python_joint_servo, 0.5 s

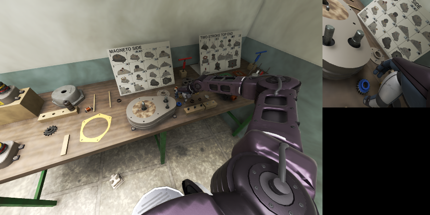R joints 88 74 -112 87 86 -29 6, 513 -394 51, 0 0 -100, 98 19 0, 51, tips 12 8 104, 20 71 105, 5 71 105, -8 34 55, -18 33 50. Torso joints 662. Base. Head -29 49. Camera 119 -41 560, 58 -31 -75, -48 -88 0
arm.servo_j([1.532, 1.284, -1.958, 1.525, 1.508, -0.504, 0.101])
arm.gripper.move(0.051)
arm.move_thumb(0.012, 0.008, 0.104)
arm.move_index(0.020, 0.071, 0.105)
arm.move_middle(0.005, 0.071, 0.105)
arm.move_ring(-0.008, 0.034, 0.055)
arm.move_little(-0.018, 0.033, 0.050)
torso.move(0.662)
base.move(0.000, 0.000, 0.000)
head.move(-0.497, 0.849)

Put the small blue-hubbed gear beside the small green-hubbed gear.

arm.servo_j([1.392, 1.208, -1.921, 1.394, 1.756, -0.413, -0.232])
arm.move_middle(0.006, 0.072, 0.105)
arm.move_ring(-0.009, 0.033, 0.056)
arm.move_little(-0.018, 0.033, 0.049)
